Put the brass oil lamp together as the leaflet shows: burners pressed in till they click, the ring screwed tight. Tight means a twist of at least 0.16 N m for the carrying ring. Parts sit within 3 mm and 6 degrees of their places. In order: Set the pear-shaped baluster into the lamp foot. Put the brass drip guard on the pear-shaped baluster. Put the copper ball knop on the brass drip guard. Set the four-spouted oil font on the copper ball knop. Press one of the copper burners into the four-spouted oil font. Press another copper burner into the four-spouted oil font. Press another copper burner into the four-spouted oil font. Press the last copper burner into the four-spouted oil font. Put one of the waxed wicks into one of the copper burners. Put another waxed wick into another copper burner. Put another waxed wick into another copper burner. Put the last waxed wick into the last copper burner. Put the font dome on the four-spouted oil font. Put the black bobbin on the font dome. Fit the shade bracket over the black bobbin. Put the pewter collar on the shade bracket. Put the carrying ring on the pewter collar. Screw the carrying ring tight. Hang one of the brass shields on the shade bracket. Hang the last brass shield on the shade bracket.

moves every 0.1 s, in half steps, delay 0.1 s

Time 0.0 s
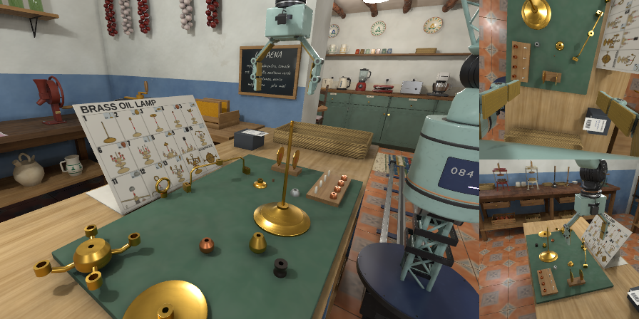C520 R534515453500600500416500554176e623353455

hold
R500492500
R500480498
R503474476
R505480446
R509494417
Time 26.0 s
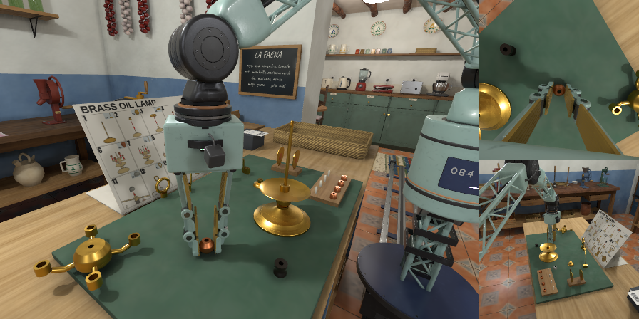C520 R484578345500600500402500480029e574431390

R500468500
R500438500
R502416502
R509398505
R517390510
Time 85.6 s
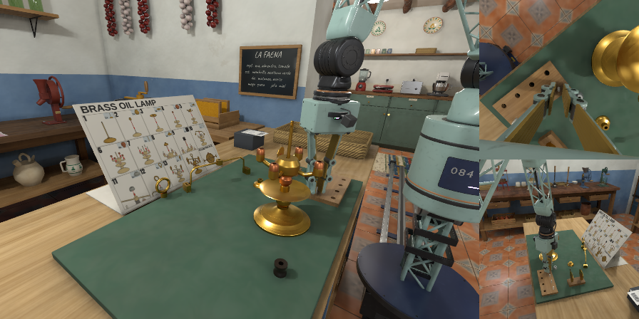C520 R557575405500600500402500480011e597380419

hold
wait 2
R500488500
R500474500
R502458500
R500448500
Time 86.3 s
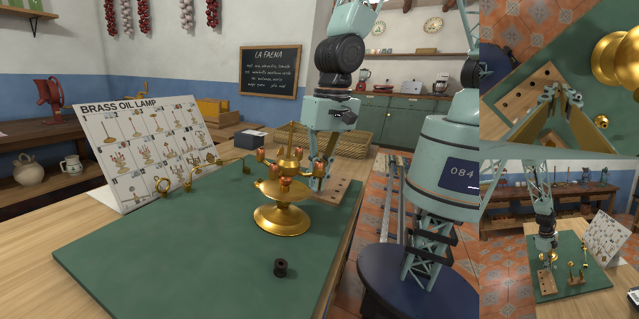C520 R557572405500600500402500480006e599378419

R500430500
R500414500
R499402496
R497400490
R496406469
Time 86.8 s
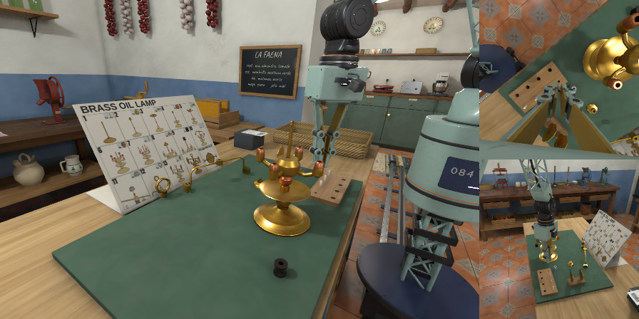C520 R557552404499600500402499480006e613365424

R491416448
R488436424
R484454409
R477470402
R469476403
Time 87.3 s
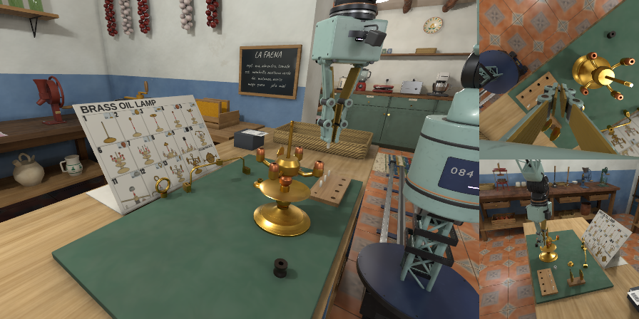C520 R555532389500600501402500480006e625357420

R452478409
R436478421
R418478438
R408480453
R400482464
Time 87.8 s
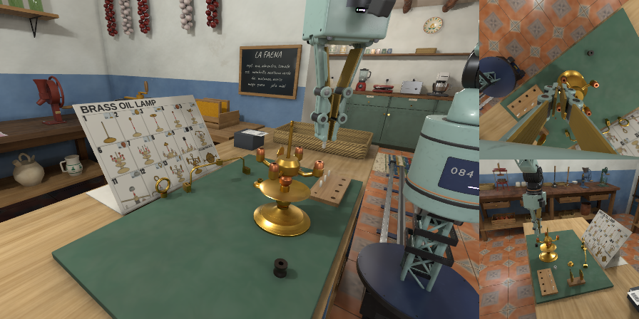C520 R541525368501600502402501480006e620364409

R401488472
R414508478
R433530485
R461540491
R486536498
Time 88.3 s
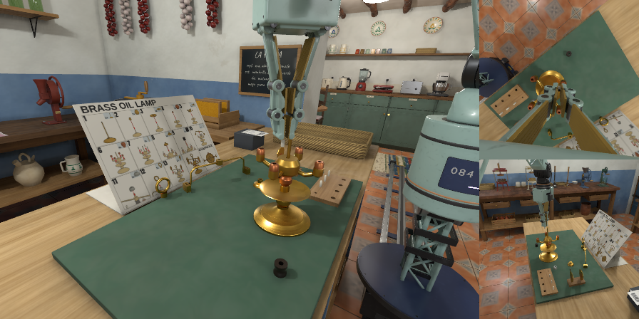C520 R519524361502600501402502480006e606377405

R500524500
R500516500
hold
hold
hold
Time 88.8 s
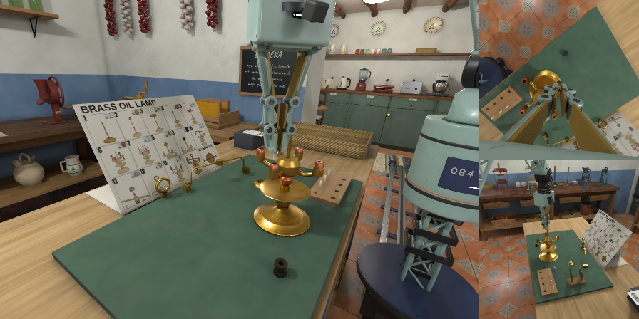C520 R517530360500600500402500480006e604379404

R500502500
R500506502
R500508502
R500510502
R500510500
R500512500
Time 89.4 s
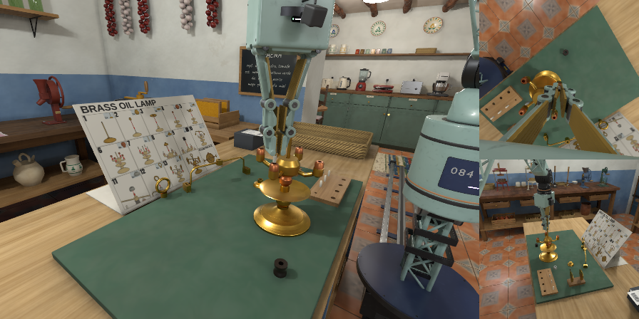C520 R517531361500600500402500480006e604380404

R500510500
R500510500
R500510498
R500512498
R502510500
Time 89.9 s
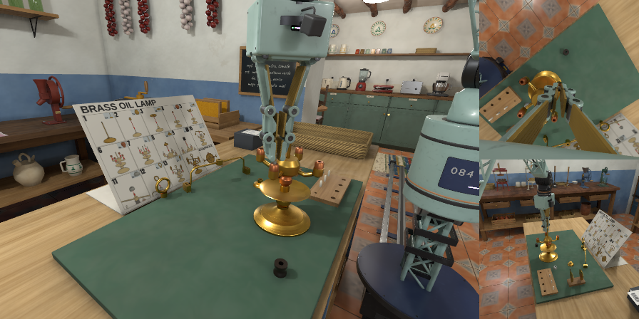C520 R517534361500600500402500480006e603381404

hold
hold
R500502500
hold
R500502500500500500514
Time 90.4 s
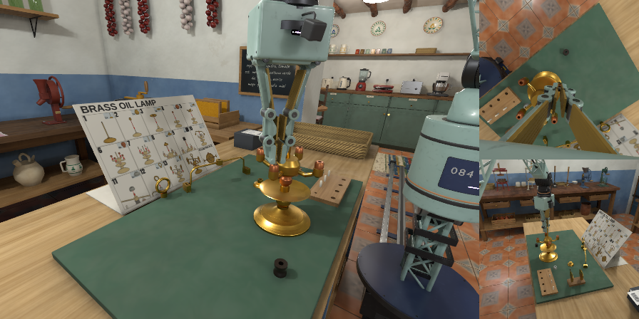C520 R517535360500600500402500480006e603381403

R500502500500500500511
hold
hold
hold
hold
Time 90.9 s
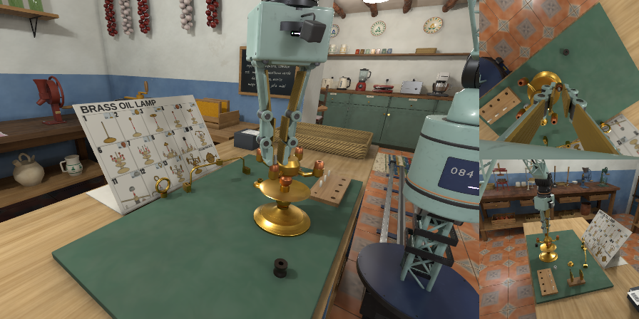C520 R517536360500600500402500480017e602381403

hold
hold
R500486500
R500468500
R500440502
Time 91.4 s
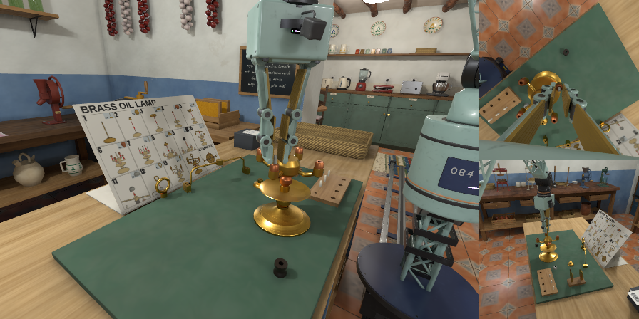C520 R517534360500600500402500480017e603381404

R497418506
R498400516
R496400530
R494424556
R497454580
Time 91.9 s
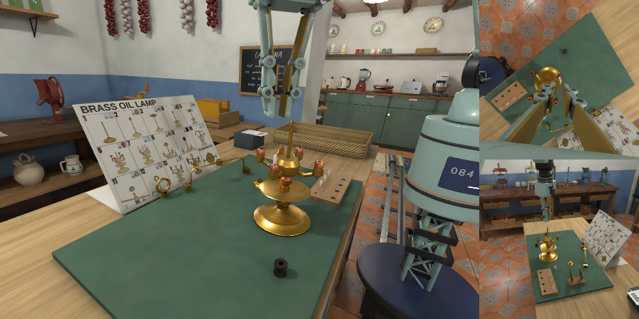C520 R516511365499600500402499480017e610372409

R520500590
R545532585
R563554573
R568560564502500498503
R573564556
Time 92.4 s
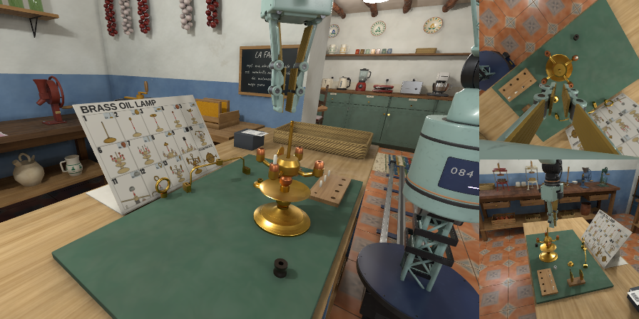C520 R526516387499600499402499480017e616363421

R573564554
R573564554
R571564554
R571564554
R574564552
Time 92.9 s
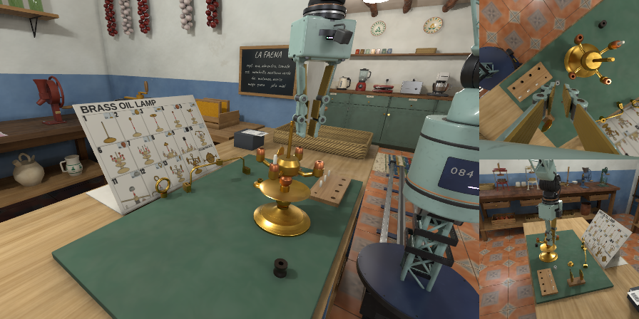C520 R545533401499600499402499480020e619360426

R572566552502500498503
R568570550
R555580542
R542588532
R524584517
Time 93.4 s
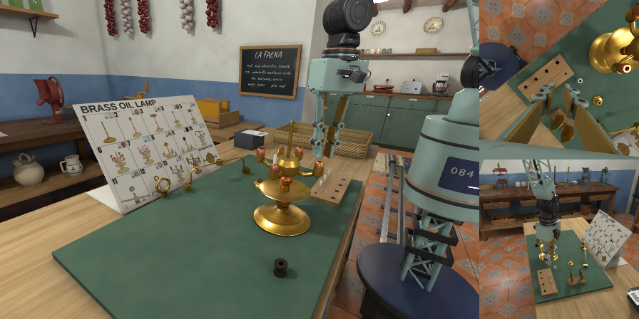C520 R562553414499600499402499480023e615362429

R509568505
R500544500
R500524500
R502508500
hold
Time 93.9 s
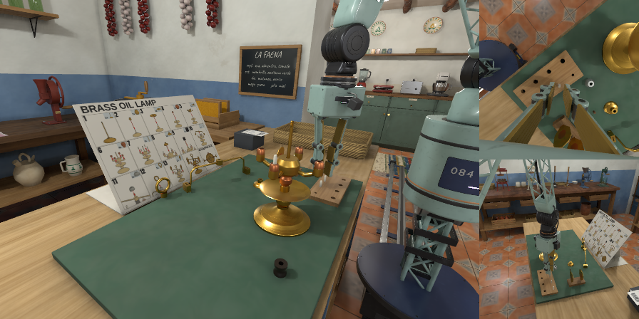C520 R564566415500600500402500480023e604371427

hold
hold
R498508500
R498518500
R500528500
R500530500
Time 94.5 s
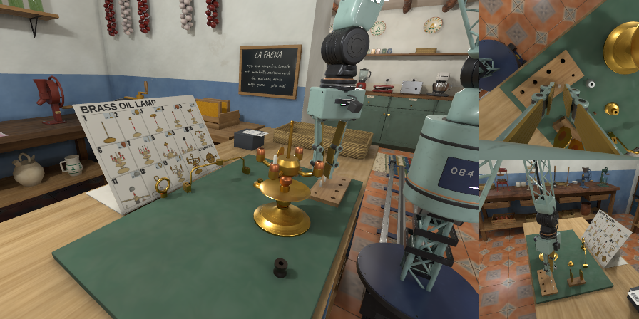C520 R564568415500600500402500480023e602373426

R500528500
R500522502
R500512500
hold
R500500500
